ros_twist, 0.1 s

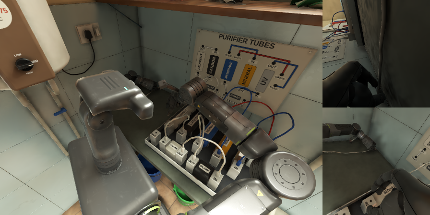R 347 148 1123, -25 21 -95, 63 77 0, 31, tips 16 24 124, 24 70 125, 6 70 125, -10 40 66, -21 39 60. L 567 602 921, 83 7 -55, -8 100 0, 3, tips 19 -34 125, 16 -58 126, 7 -45 63, -10 -42 57, -22 -41 52. Base. Camera 28 -249 1569, 43 63 -65, 82 -57 0

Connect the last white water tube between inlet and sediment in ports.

right_twist: {linear: {x: 0.000, y: 0.000, z: 0.000}, angular: {x: 0.00, y: 0.00, z: 0.00}}
right_gripper: {position: 0.030}
right_thumb: {thumb_x: 0.000, thumb_y: 0.000, thumb_z: 0.000}
right_index: {index_x: 0.000, index_y: 0.000, index_z: 0.000}
right_middle: {middle_x: 0.000, middle_y: 0.000, middle_z: 0.000}
right_ring: {ring_x: 0.000, ring_y: 0.000, ring_z: 0.000}
right_little: {little_x: 0.000, little_y: 0.000, little_z: 0.000}
left_twist: {linear: {x: -0.001, y: -0.001, z: 0.016}, angular: {x: 0.00, y: 0.05, z: 0.00}}
left_gripper: {position: 0.000}
left_thumb: {thumb_x: -0.001, thumb_y: -0.028, thumb_z: -0.016}
left_index: {index_x: 0.002, index_y: 0.034, index_z: -0.015}
left_middle: {middle_x: 0.000, middle_y: 0.002, middle_z: 0.011}
left_ring: {ring_x: -0.003, ring_y: -0.011, ring_z: -0.003}
left_little: {little_x: 0.000, little_y: 0.000, little_z: 0.000}
cmd_vel: {linear: {x: 0.000, y: 0.000}, angular: {z: 0.00}}
